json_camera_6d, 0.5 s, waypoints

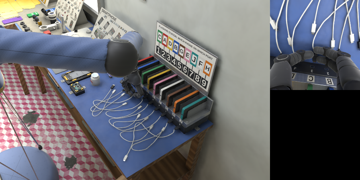R -9 27 1451, 3 73 68, -68 -49 55, 3, tips 0 -15 159, 15 4 160, -15 16 161. Base. Camera 1001, 1 -75 -66
{"arm": {"position": [-0.009, 0.027, 1.451], "rotation": [-0.737, 0.480, -0.476, -0.675, -0.487, 0.554], "gripper": 0.003, "thumb": [0.000, -0.015, 0.159], "index": [0.015, 0.004, 0.160], "middle": [-0.015, 0.016, 0.161]}, "base": [0.000, 0.000, 0.000]}

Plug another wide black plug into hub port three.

{"arm": {"position": [0.004, 0.018, 1.454], "rotation": [-0.826, 0.435, -0.358, -0.561, -0.590, 0.580], "gripper": 0.000, "thumb": [0.000, -0.007, 0.155], "index": [0.015, -0.002, 0.156], "middle": [-0.015, 0.008, 0.157]}, "base": [0.000, 0.000, 0.001]}
